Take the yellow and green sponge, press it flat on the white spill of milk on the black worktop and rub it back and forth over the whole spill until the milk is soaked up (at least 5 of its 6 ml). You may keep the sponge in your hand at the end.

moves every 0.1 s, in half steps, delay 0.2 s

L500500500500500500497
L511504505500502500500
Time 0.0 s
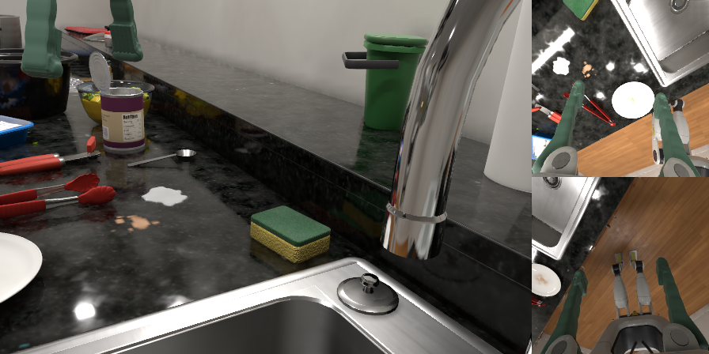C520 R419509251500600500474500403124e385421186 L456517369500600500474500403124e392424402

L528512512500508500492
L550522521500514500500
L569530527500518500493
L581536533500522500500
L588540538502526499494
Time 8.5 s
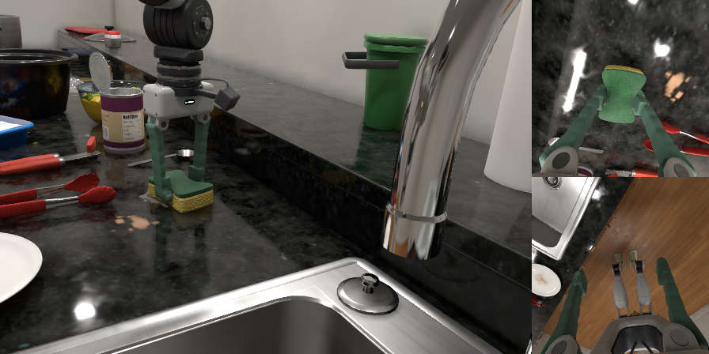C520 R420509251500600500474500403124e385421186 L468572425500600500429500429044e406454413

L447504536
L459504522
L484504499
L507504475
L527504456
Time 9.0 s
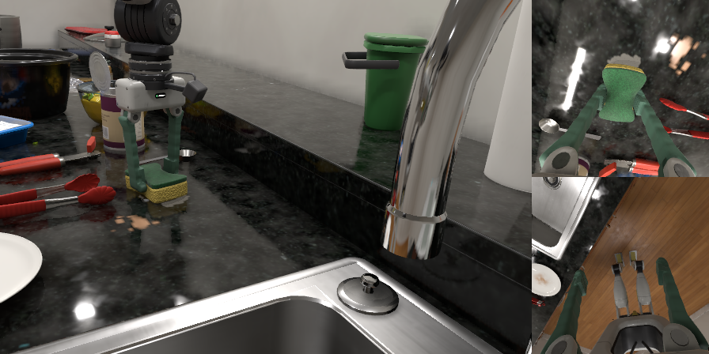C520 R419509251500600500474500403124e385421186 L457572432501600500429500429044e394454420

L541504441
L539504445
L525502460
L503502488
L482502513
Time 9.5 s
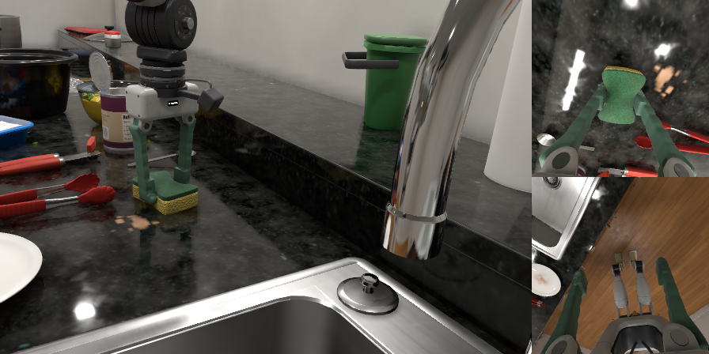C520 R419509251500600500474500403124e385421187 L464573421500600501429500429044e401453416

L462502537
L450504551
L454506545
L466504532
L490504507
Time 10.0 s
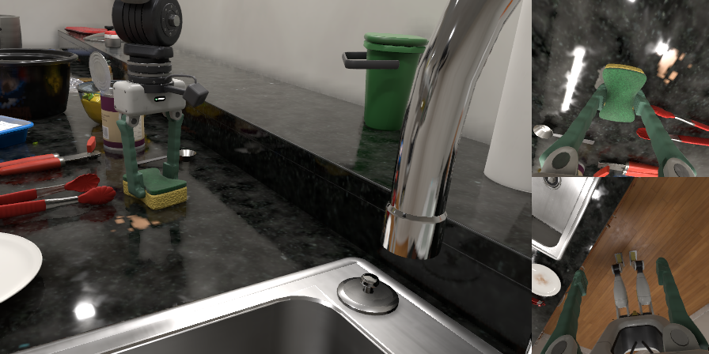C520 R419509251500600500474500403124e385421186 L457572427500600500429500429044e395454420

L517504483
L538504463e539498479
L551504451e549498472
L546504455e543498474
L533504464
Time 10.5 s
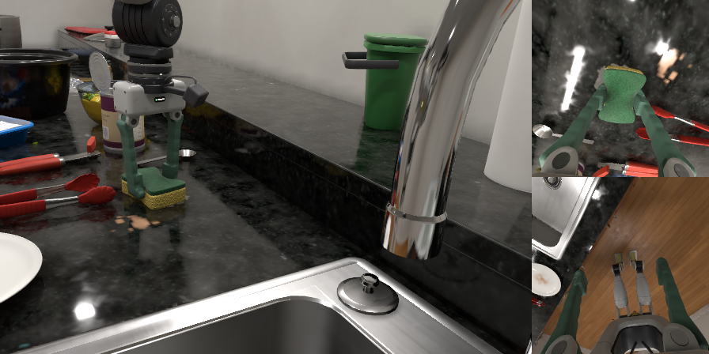C520 R419509251500600500474500403124e385421186 L459573425500600500429500429044e395454420

L519502479
L509502491
hold
hold
L503484498
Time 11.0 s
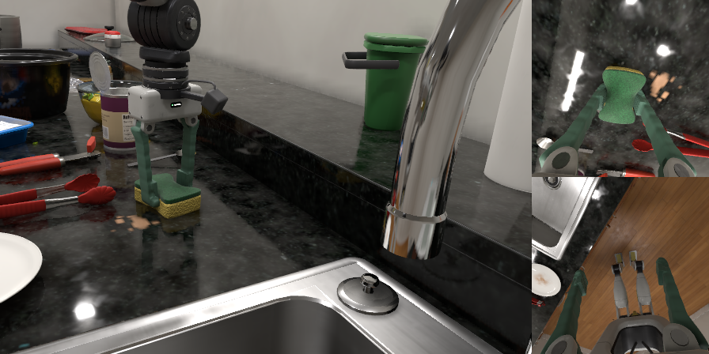C520 R419509251500600500474500403124e385421186 L465573419500600501429500429044e402453415

L503462498
L504438499
L504420499
L510408500
L513406501
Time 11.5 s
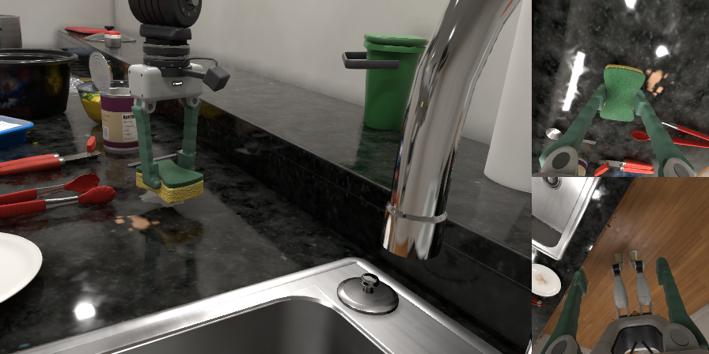C520 R420509251500600500474500403124e385421186 L466563419500600500429500429044e400449415

L514416502
L514430502
L511450502
L507468500
L503486500
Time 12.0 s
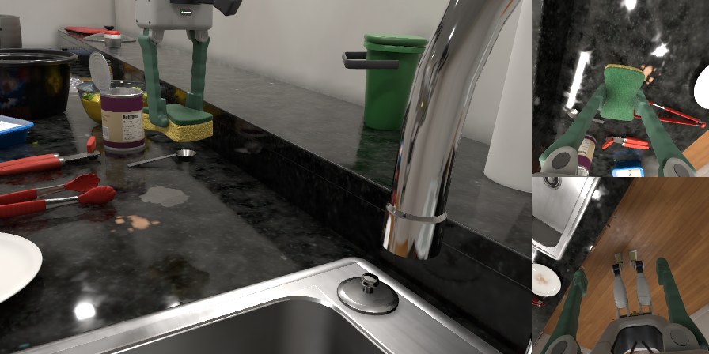C520 R419509251500600500474500403124e385421186 L469540419500600500429500429044e398438410

hold
L500500500
hold
hold
hold
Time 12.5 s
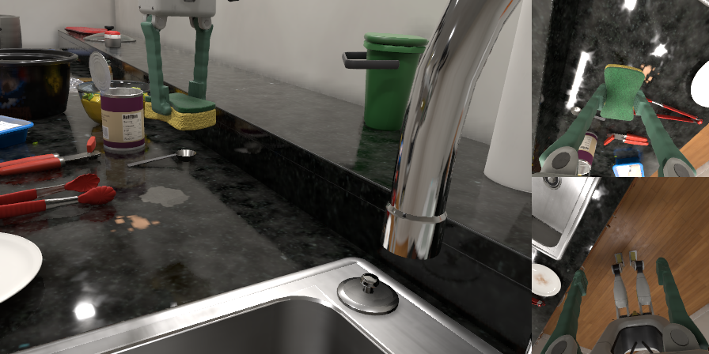C520 R419509251500600500474500403124e385421186 L470538419500600500429500429044e399436408

hold
hold
hold
hold
hold
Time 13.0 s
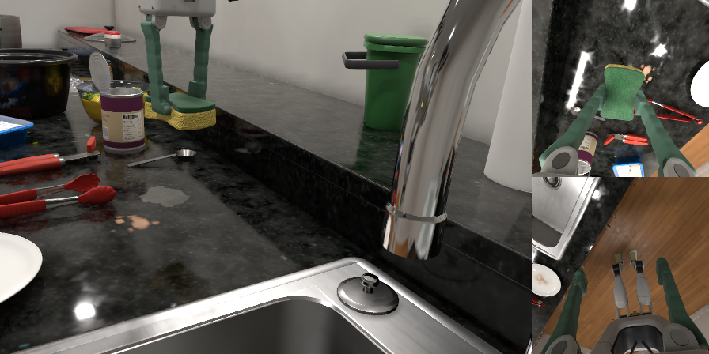C520 R419509251500600500474500403124e385421186 L470538419500600500429500429044e399436408

hold
hold
hold
hold
hold
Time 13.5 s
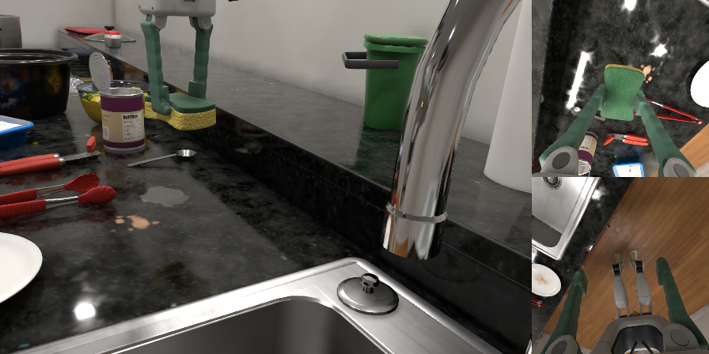C520 R419509251500600500474500403124e385421186 L470538419500600500429500429044e399436408

hold
hold
hold
hold
hold
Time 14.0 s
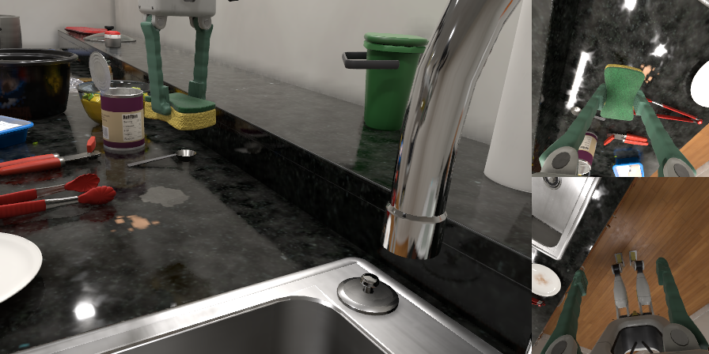C520 R419509251500600500474500403124e385421186 L470538419500600500429500429044e399436408

done
